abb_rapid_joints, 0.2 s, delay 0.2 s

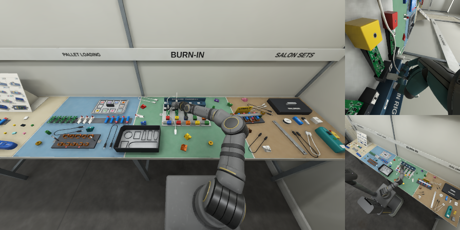R joints 29 73 55 77 -32 -4 -90, 705 129 62, 79 -10 -61, 21 97 11, 0, tips 15 31 90, 19 43 92, 6 36 60. Torso joints 548. Base. Head 0 48. Camera 19 159 698, 67 0 -74, 0 -100 0
MoveAbsJ [29.2,73.2,55.4,77.2,-32.3,-3.6,-89.6], vmax, fine, tool0;
g_MoveTo 0.0;
Set_thumb [14.6,30.8,89.9];
Set_index [19.0,43.4,91.5];
Set_middle [5.6,36.1,59.6];
Set_torso [547.7];
Set_base [0.0,0.0,0.0];
Set_head [0.0,48.1];

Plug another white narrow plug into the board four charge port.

MoveAbsJ [29.8,74.1,55.5,77.6,-32.9,-4.1,-89.9], vmax, fine, tool0;
Set_thumb [15.3,36.5,86.9];
Set_index [17.2,37.3,88.5];
Set_middle [5.6,36.2,55.0];
Set_base [-0.1,0.0,0.0];
